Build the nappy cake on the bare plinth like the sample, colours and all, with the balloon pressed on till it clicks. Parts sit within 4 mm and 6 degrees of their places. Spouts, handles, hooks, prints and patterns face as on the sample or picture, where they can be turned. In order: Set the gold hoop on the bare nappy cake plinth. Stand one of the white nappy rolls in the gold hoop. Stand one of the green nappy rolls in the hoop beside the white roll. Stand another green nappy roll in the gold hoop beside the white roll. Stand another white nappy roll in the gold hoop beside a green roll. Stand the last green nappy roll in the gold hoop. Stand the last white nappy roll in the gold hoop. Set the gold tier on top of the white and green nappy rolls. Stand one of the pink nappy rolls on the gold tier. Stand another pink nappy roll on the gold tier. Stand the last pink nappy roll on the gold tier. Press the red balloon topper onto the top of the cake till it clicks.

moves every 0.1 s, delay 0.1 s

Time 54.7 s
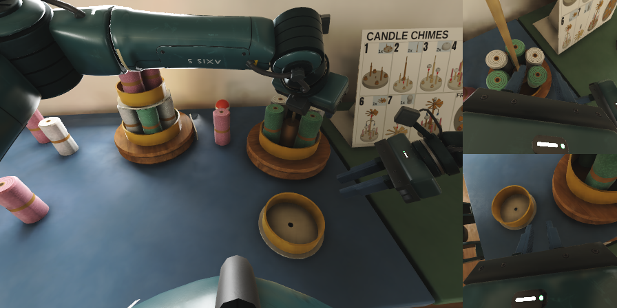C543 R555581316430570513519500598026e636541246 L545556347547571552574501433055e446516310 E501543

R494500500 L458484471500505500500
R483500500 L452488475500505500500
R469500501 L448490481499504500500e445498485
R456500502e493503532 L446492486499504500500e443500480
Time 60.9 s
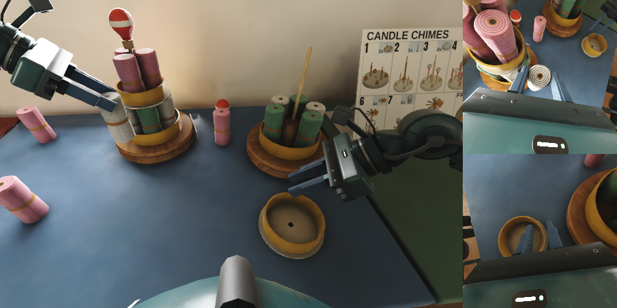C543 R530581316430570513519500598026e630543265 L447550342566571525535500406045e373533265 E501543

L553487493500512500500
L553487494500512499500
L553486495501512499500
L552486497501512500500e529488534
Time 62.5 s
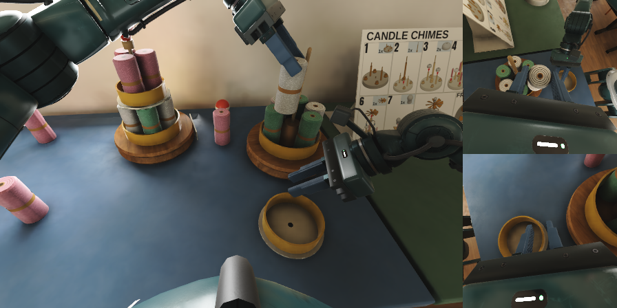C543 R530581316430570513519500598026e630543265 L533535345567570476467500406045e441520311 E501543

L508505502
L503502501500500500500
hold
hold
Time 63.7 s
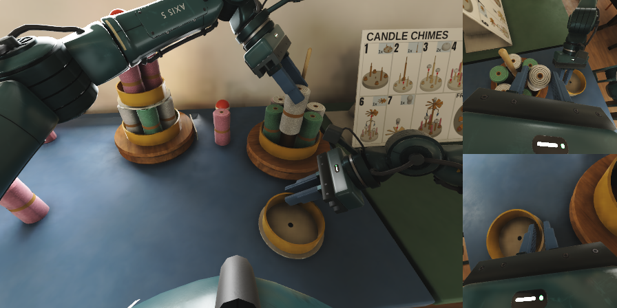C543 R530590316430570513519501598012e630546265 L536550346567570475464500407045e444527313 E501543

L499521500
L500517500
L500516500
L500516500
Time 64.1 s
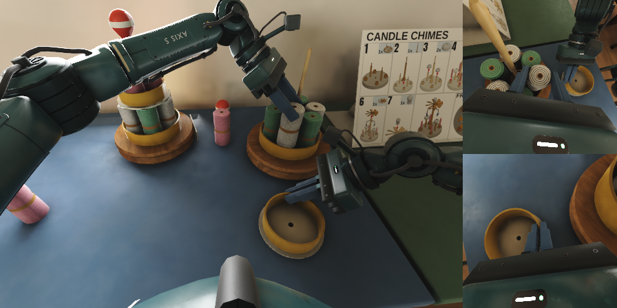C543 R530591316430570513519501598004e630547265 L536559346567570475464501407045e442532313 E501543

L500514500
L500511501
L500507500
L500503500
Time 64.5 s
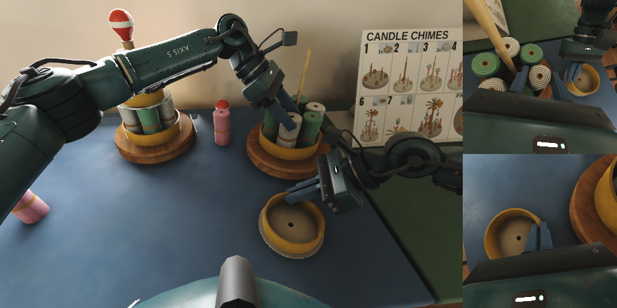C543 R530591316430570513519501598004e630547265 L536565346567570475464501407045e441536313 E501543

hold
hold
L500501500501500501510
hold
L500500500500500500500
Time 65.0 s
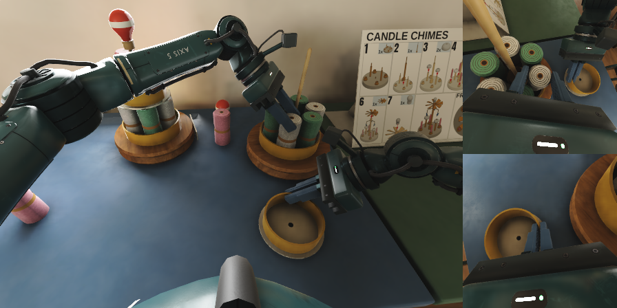C543 R530591316430570513519501598004e630547265 L536565346567570475464501407049e441536313 E501543

hold
L500494500
L500485500
R500495501 L496478499
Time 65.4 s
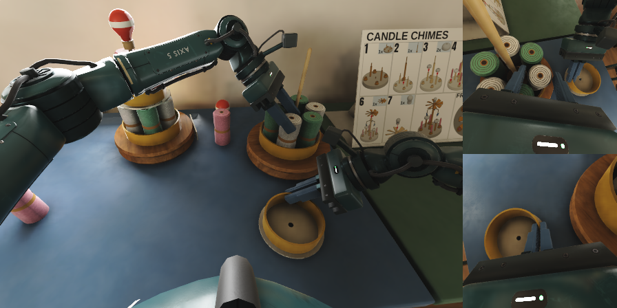C543 R530591316430570513519501598004e630547265 L536564346567570475464501407055e441535313 E501543

R500485503 L488477497500498500500
R502472508 L474479494500495500500
R505462515501500500500 L460484489500493500500
R507456521 L452489487500493500500
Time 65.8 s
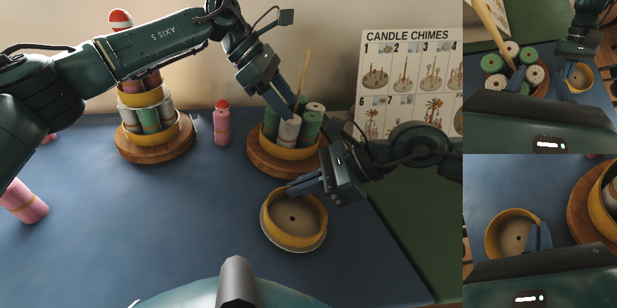C543 R530584318430570513519501598004e630545266 L531555344567571478468501405055e435531313 E501543

R508454523 L449494486499493500500
R509453524e494485513 L448498487499493500500e445500478
R509453523e493483514 L447501487499493500500e447502474
R509453523 L447503487500493500500e451502471
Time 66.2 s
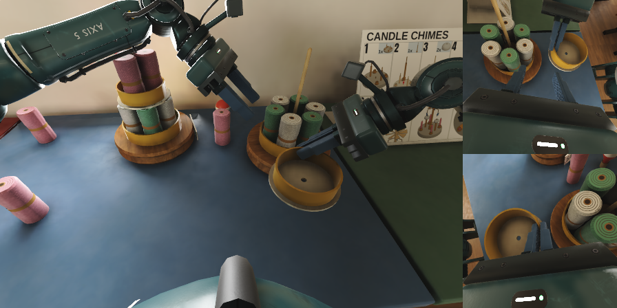C543 R534565327430570513519500598004e628540270 L509552338569570485479501402055e411530305 E501543

R509454522 L448505487500493500500
R509454522 L448506487499493500511
R509453522 L447507487499493500500
R508453523 L447507486499493500500
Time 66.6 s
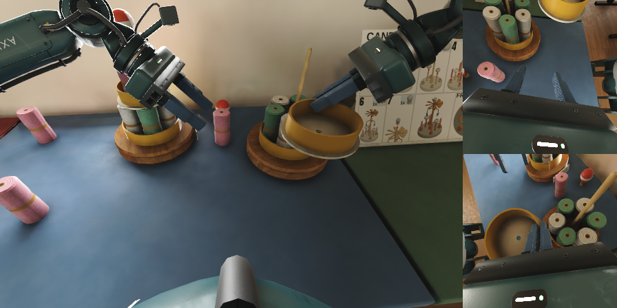C543 R538544337430570513518500598004e624533277 L486554333571570493490501401055e390532291 E501543

R507454525 L448508486499493500500
R505458529 L448509487500493501500
R502464533 L448509487500492501500
R499475539 L448508486499492500500
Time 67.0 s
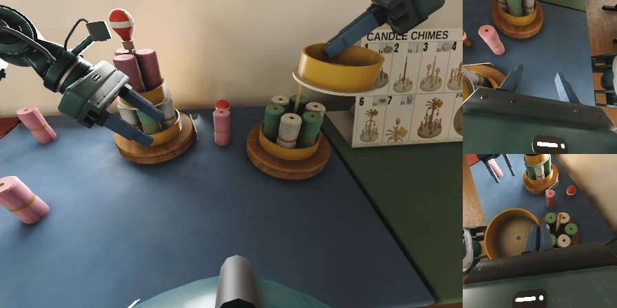C543 R541525348430570513518500598004e615525286 L464557327571570501501500400066e376536272 E501543

R495488544 L448508486499493500500
R493499543 L448508486500493500500
R494505535 L448508486500493501500
R496506524 L448507485499493501500
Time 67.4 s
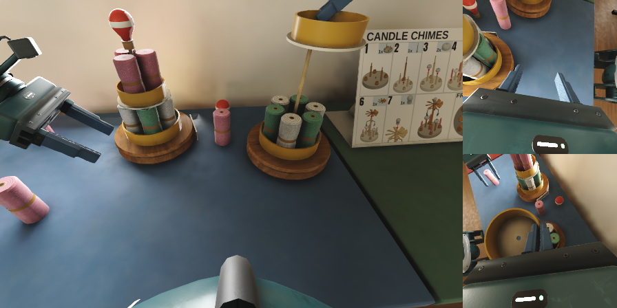C543 R539518365429570513518500598004e600519297 L442561320571570509513500401066e368537250 E501543

R498505514 L448506485499493500500
R499503507 L448506485500493500500
L449506484500493500500e501502466
Re501497499 L455505486499493500500e502504473
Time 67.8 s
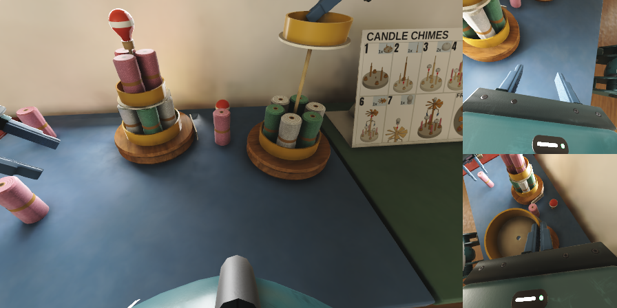C543 R537519372430570514518499598004e593518301 L419563314569570517524500403066e367537232 E501543

L464503489499494501500
L475502493500497501500
L486502496500498500500
L494500499500499500500
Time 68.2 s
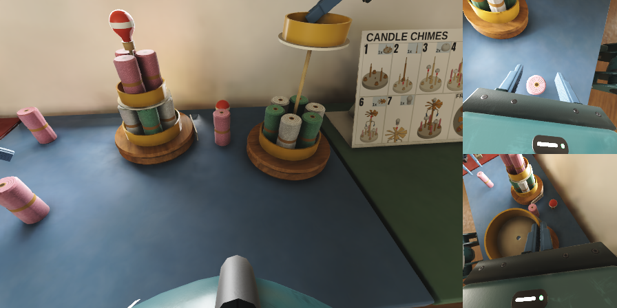C543 R537520372430570514518499598004e594517301 L403565309568570522531500405066e368538223 E501543

L498500499
hold
hold
hold
R500503500 L500509500
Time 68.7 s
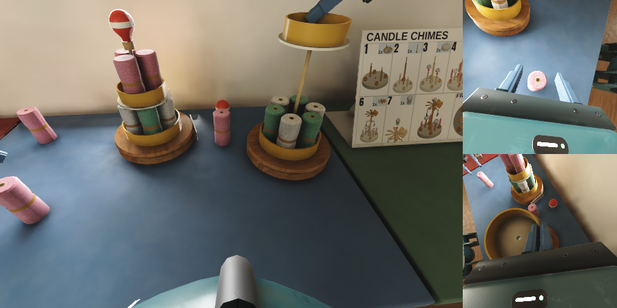C543 R537520372430570514518499598004e594517301 L401565308567570523532500405066e368538222 E501543

R500505500 L500518500
R500506501 L500521500
R500506501 L500518500500500500476
R500506500 L500513500
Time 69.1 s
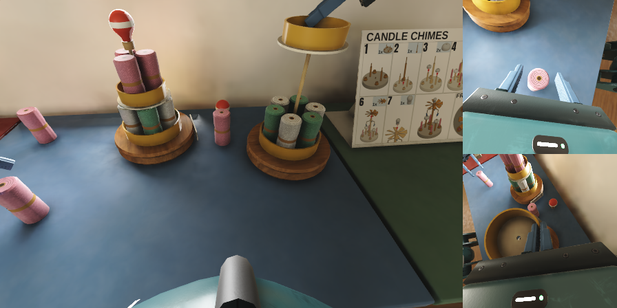C543 R537522372430570514518499598004e594518301 L401571308567570523532499405066e368538221 E501543

R500506500 L500508500
R500508500
R500511499
R500521500
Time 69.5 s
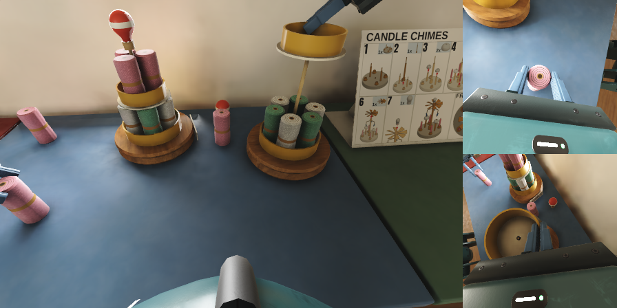C543 R537524373430570514518499598004e595520300 L401575309568570523532500405045e368537221 E501543

R500531500 L500502500499500501496
R500538500
R500538500
R500532500 L499502500500500500500
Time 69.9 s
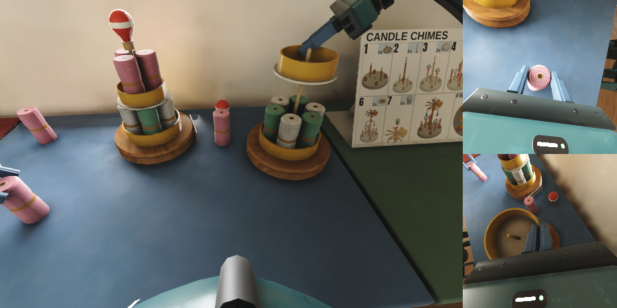C543 R537537373430570514519499598004e600527299 L401575309567571523532500405045e368537221 E501543

R500525500
R499520500
R500518500
R500517500
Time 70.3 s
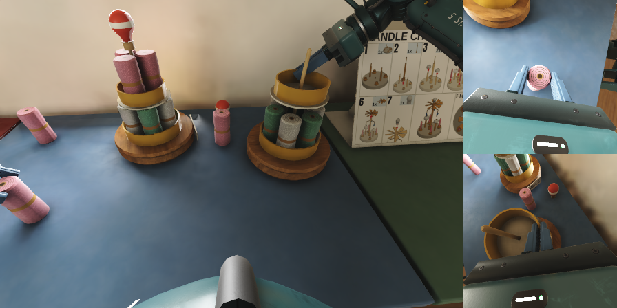C543 R537548373430570514519499598004e603533298 L401575309568570523532500405045e368537221 E501543

R500515500
R499512500
R500507500
R500503500
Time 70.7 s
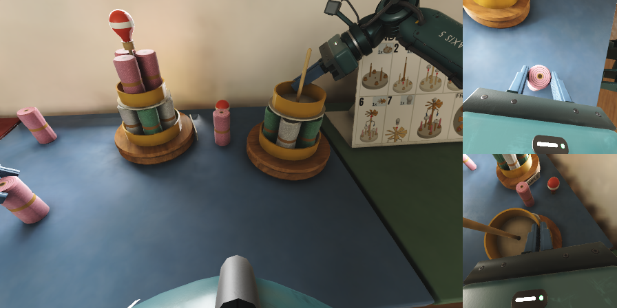C543 R537555373430570514519499598004e604537298 L401575308568570523532500405045e368537221 E501543

R500501500
hold
hold
R500501500500500500514
hold
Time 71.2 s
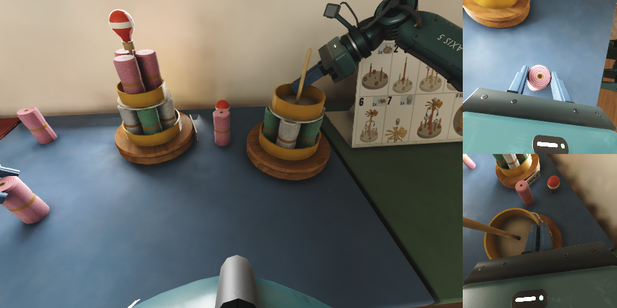C543 R537556373430570514519499598004e604537298 L401575309568570523532500405045e368537221 E501543

hold
hold
R499494501 L500495500
R499485501 L502484500
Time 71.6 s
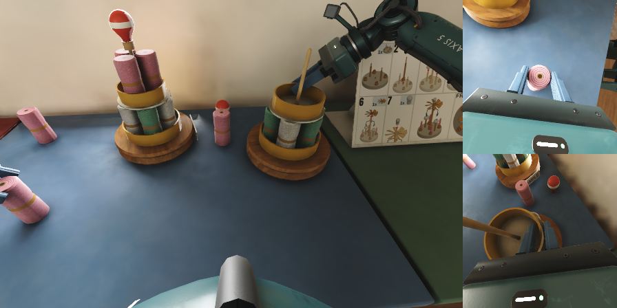C543 R537556372430570514519499598018e604537297 L401575308568570523532500405045e368537221 E501543

R504478499500503500500 L510472503
R512478497500508500500 L522465507500501500500
R522482493500513500500 L534466512500502500500
R531486486500516500500 L543470515500502499500
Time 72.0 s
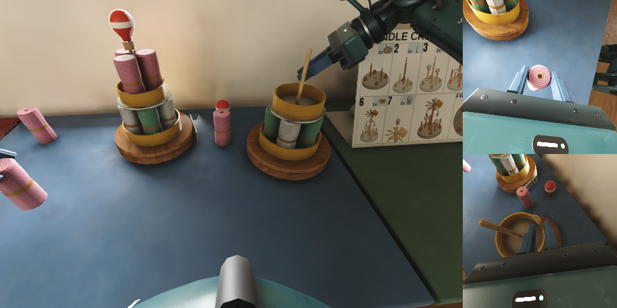C543 R541547372431570519526499596018e606534296 L408563310567571522531500405045e368537224 E501543

R534489479500518500540e536494463 L547474517500502499500
R532491474499519500540 L548477519501502499500
R527494469499518501540 L549479520501502500500
R523496465500518500533 L549480520500502500500
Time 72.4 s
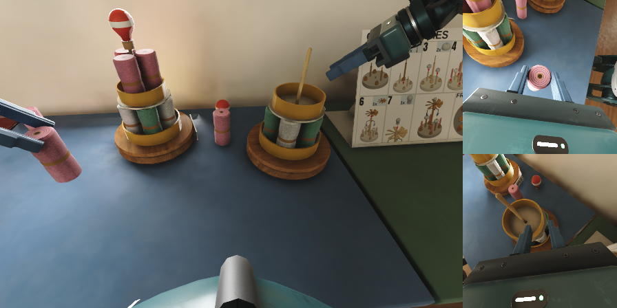C543 R555542362439570537551500586037e620531282 L428552318568571520528500404045e367537238 E501543

R519500463500518500500 L549481519
R515504463499518500500 L549482520500501499500e512492546
R512508468499515500500 L549482520501502499500e515489545
R510509476500512500500 L549482521501502500500e520487547
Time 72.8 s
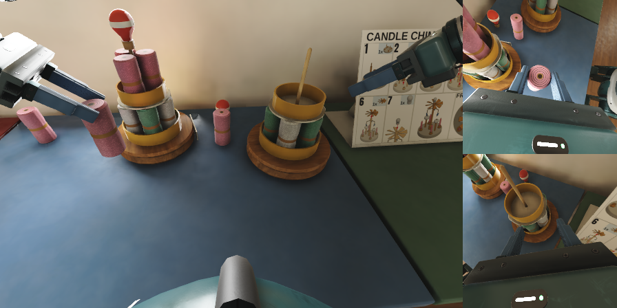C543 R563543347450570552572500569065e631532263 L449544327569571518526499403045e370535258 E501543

R507508484500508500500 L550483521e524486546
R504505491499504500500 L550484521500501500500
R502503496499502500500 L549484520500502499500
L549485520500502499500
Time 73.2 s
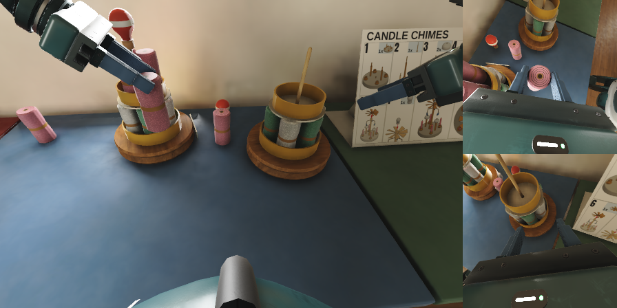C543 R565546340456570556579501561065e634533254 L470536336569571516523499403045e380529278 E501543

L549486521501501500500
L550487521501501500500
L550487520501502500500
L551488520
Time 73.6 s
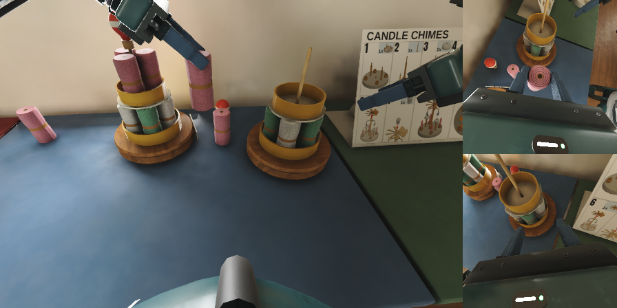C543 R566546340456570556579501561065e634533254 L492530345569571514520500402045e396523295 E501543

L551490520500501499500
L551492520500502499500e548487519
L551495520
R500500499 L551498519501501500500
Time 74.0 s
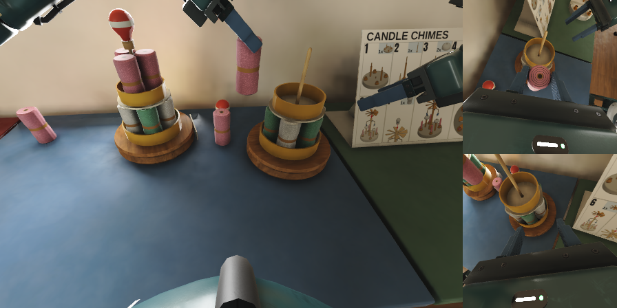C543 R565546340456570556579501561065e634534254 L514527354570571512517499402045e417518305 E501543

L546501516501501500500
L536503513501501500500
L524504509
L513503506
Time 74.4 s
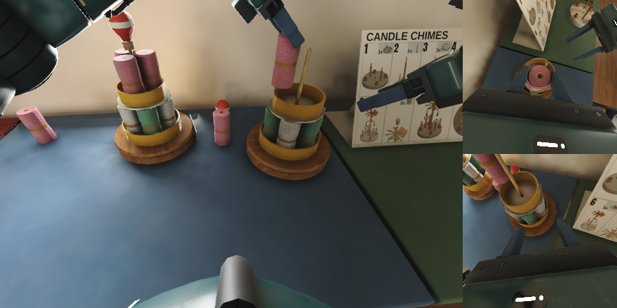C543 R565546340456570556579501561065e634534254 L532527360570571511516500401045e438515310 E501543

L506502503
hold
L500500500500501500500
hold
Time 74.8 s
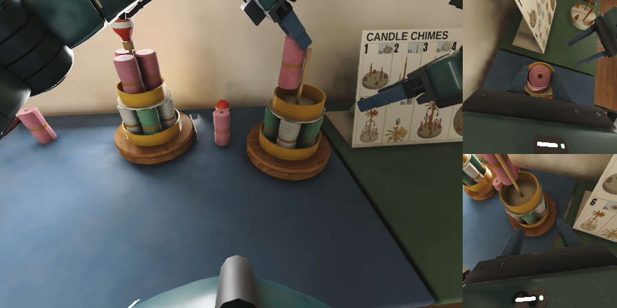C543 R565546340456570556579501561065e634534254 L535528361570571512516500401045e442516310 E501543

hold
L500507499
L500513499
L500507500
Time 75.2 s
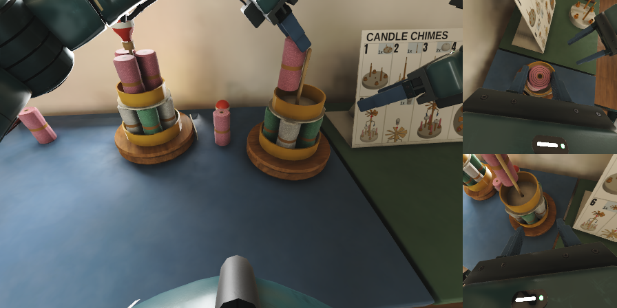C543 R565546340456570556579501561065e634534254 L535530361570571511515500401045e442516310 E501543

L499498500
L500502500
L500512500
L500518500
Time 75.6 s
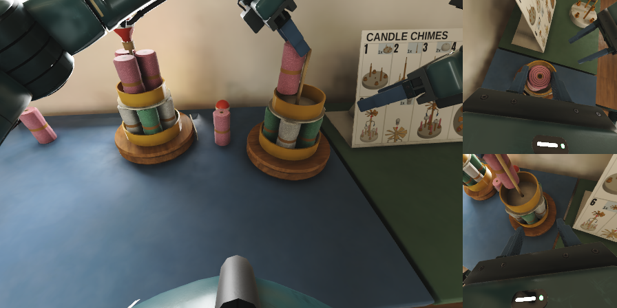C543 R565546340456570556579501561065e634534254 L535532361570571511515500401045e441517311 E501543

L500518500
L500514500
L499509501
L500504500
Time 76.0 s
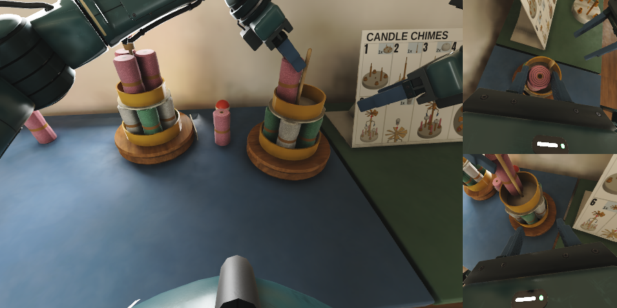C543 R565546340456570556579501561065e634534254 L535539361570571511515500401045e439521311 E501543

hold
hold
hold
L500500500500500500510
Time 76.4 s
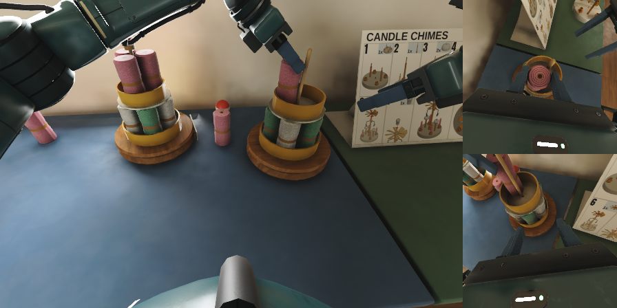C543 R565546340456570556579501561065e634534254 L535539361570571511515501401045e439522311 E501543

L500500500500500500509
hold
hold
L500495500
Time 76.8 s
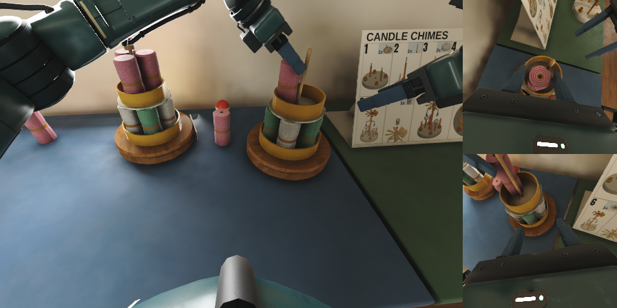C543 R565546340456570556579501561065e634534254 L535539361570571511515501401054e439522311 E501543

L500487500
R495499500500501500500 L496482498500499499500
R485497500500502500500 L488482495500498499500
R471494500500504500500 L474486492500496500500
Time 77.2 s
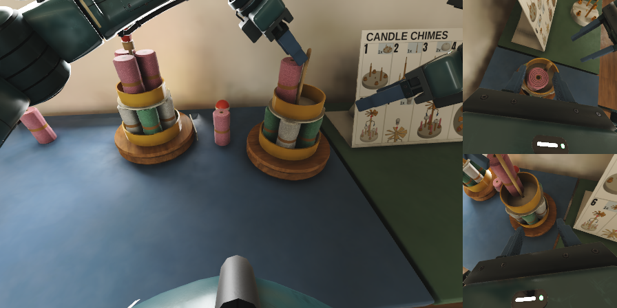C543 R564546340457570557580501560065e634533254 L533534360570570512516500401054e439519311 E501543

R458491499500506500500 L460488487500494500500
R450490499501507500500 L450492484500493500500
R448491500501508500500e479481541 L447495483500493500500
R449494502500508501500 L446498484499492500500
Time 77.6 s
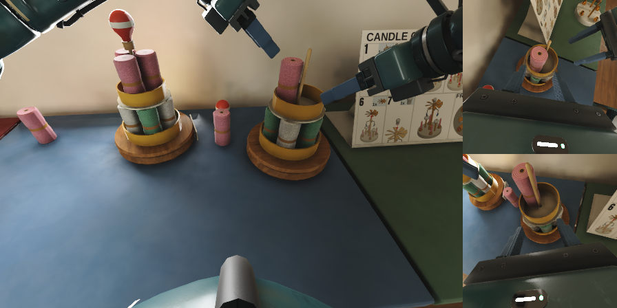C543 R546543340462570560585501553065e629530267 L516529354569570519525501403054e422517307 E501543

R449497506500507501500 L446500485499492500500e451501475
R450503512500507500500 L445502486500493500500
R452508517500508500500 L445503487500493500500
R455512522500508501500e456491537 L445505489499493500500
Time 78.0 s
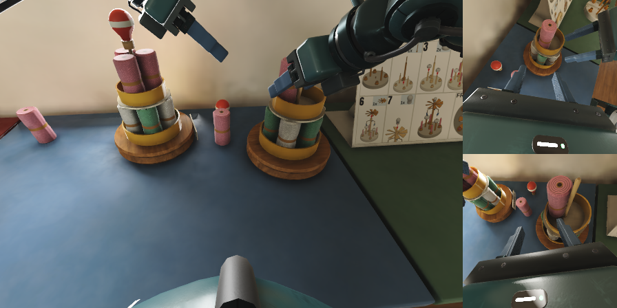C543 R524543343469570564590501543065e614521286 L492529348566570527536501407054e400518296 E501543

R459517525500507501500e456497532 L445507490499493501500
R462521529500506500500e460501527 L445508491499493501512
R465524531 L445509493500492500500
R469526533 L444510495500492500500
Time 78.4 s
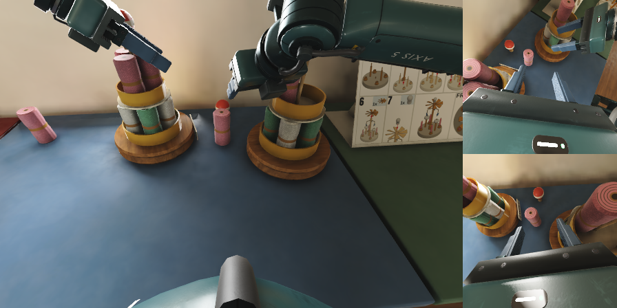C543 R506550354475571566594501534065e595520300 L469532343563570533547500412054e384523282 E501543

R473528534 L444512496499493500500
R477525531 L445513498499493500500
R483520525 L445515501500492501500
R490514517 L445515503500492501500
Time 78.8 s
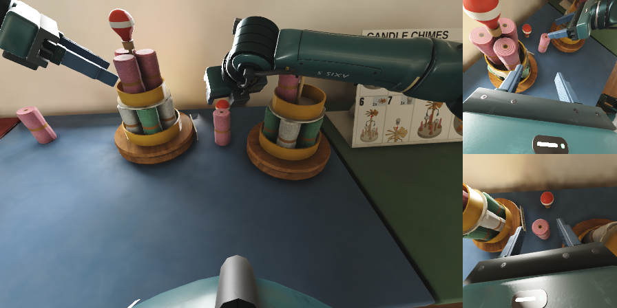C543 R494561367475571566594501534065e581525308 L445537342559570540557500418066e374530266 E501543

R495509510 L446516505499493500500
R498504505 L446517508499493500500
L446518510500492500500
L447518513500492501500
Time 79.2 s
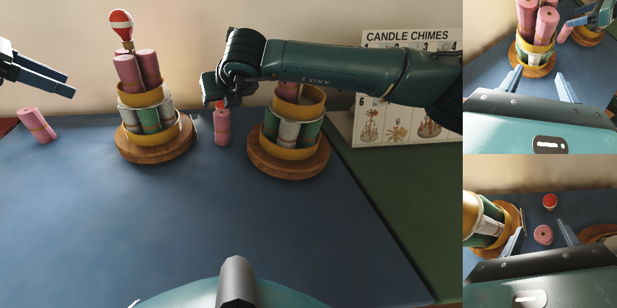C543 R492564371475570566594501534065e577528309 L421544345554570546565499424066e369534255 E501543

L448518516500492501500
L450519519500492500500
L451519521500492500500
L452519523500492501500e503499511
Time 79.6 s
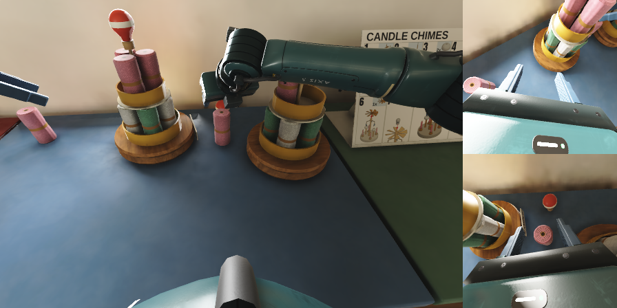C543 R492564371475570566594501534065e577528309 L399552352548570552574499433066e369536251 E501543

L453519525500492501500e505497517
L454517528500492500500
L455517530500492500500
L461516528500493501500
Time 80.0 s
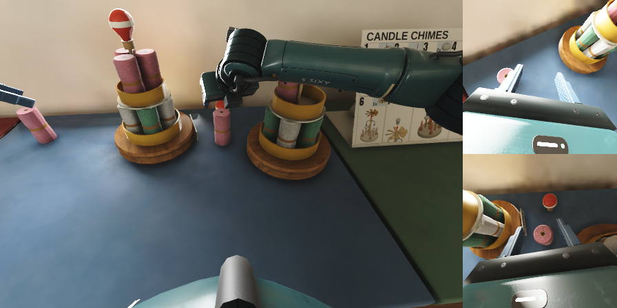C543 R492564371475570566594501534065e577528309 L378560363542570557581499441066e370536258 E501543

L470512523500494501500
L480507517500496500500
L489504511500497500500
L495502506
